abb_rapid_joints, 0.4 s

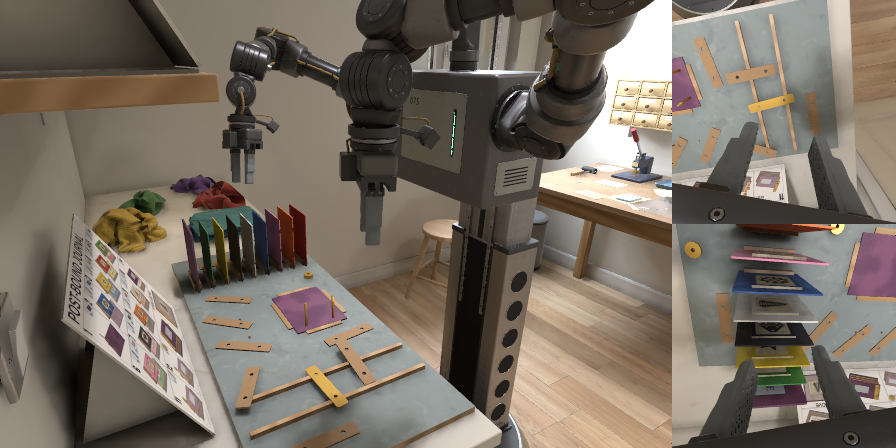R joints 121 43 -114 115 -67 16 145, 510 -257 1086, 13 17 -98, -31 94 13, 47. L joints 135 37 -125 116 -70 28 140, 475 288 1132, 3 1 -100, 40 92 2, 44. Torso joints 763. Base. Camera 790 785 1371, -43 -83 -36, -88 47 -1
T_ROB_R: MoveAbsJ [121.1,42.8,-113.7,114.5,-66.6,15.8,145.2], vmax, fine, tool0;
T_ROB_R: g_MoveTo 47.0;
T_ROB_L: MoveAbsJ [135.0,36.7,-124.8,115.6,-70.1,27.5,139.8], vmax, fine, tool0;
T_ROB_L: g_MoveTo 44.1;
Set_torso [763.4];
Set_base [0.0,0.0,0.0];

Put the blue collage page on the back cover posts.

T_ROB_R: MoveAbsJ [116.0,58.1,-113.5,118.9,-54.8,12.8,115.5], vmax, fine, tool0;
T_ROB_R: g_MoveTo 22.4;
T_ROB_L: MoveAbsJ [131.1,36.0,-123.8,123.1,-65.8,20.6,121.2], vmax, fine, tool0;
T_ROB_L: g_MoveTo 35.9;
